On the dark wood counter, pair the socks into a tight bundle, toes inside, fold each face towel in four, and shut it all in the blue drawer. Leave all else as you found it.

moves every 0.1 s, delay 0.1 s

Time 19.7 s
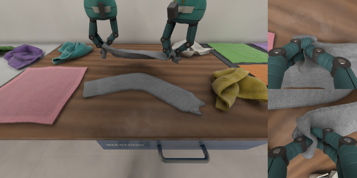C545 R529532327500600500425500566000t500494645i512506646m488507646e587469282 L470532341494598520596500527000t500496643i512491648m488482643e414472285 E500545

R501505476 L499504474
R501505476 L499505474
R501506476 L499507475
R500508477 L499508475
R500508479 L500509477
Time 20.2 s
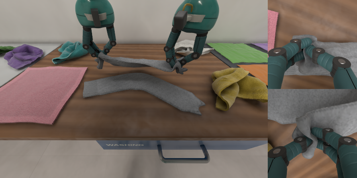C545 R529535314500600501425500566000t500494645i512506646m488508646e594471278 L469534326494598520596500527000t500496643i512491648m488482643e407474282 E500545

R500509479 L500509479
R501512481 L499512481500500500500
R501515484 L500515484
R500517486e503506497 L500517486
R500516488 L500517488
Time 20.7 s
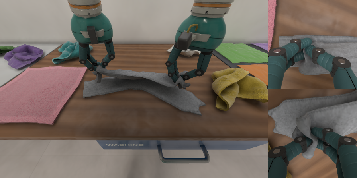C545 R529541304500600500425500566000t500494645i512506646m488508646e598474275 L469541316494598520596500527000t500496643i512491648m488482643e403478279 E500545

R500515490 L500516491
R500513493 L500514493
R499510495 L500510495
R500507497 L500507497
hold
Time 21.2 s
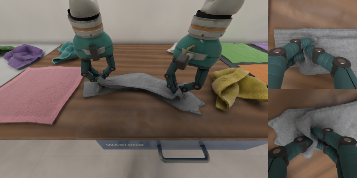C545 R529548300500600500424500566000t500494645i512506646m488507646e598477274 L469548312494598520596500526000t500496643i512491648m488482643e402483277 E500545

R500501499
hold
R500500500
Rt500531479i500476486m500475486 Lt500475480
R501500499t500518488i500489493m500488492 L499500500t500489491i500518490m500504499
R502500498t500489499i500514500m500512500 L498501499t500520502i500491498m500489503
R503500498t500469501i500527501m500527501 L497501499t500537503i500475499m500479504
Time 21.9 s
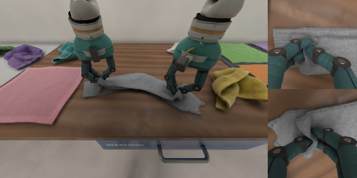C545 R529548299500600500424500566000t500494644i512506645m488508646e599478274 L469548311494598520596500526000t500497643i512491648m488482643e402483277 E500545

R502501498t500464501i500532501m500532501 L497501499t500545503i500471499m500477503
R502501498t500471501i500527501 L497500499t500534501i500472500m500485501
Rt500488500i500514500 L497500499t500516500i500486500
R502500499m500504500 L497500500t500504500i500494500
R502500498i500501500 L498501500
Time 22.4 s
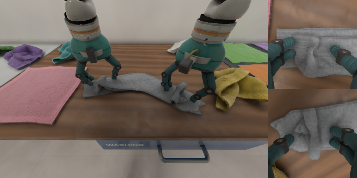C545 R530549298500600500425500566063t500459645i512539647m488539646e600478273 L468548311494598520596500526063t500541645i512461647m488460647e400483277 E500545

R502500498 L498501499
R502500498 L497501499
R503501498 L497500499
R502501498 L497500499
R502500498 L497501499
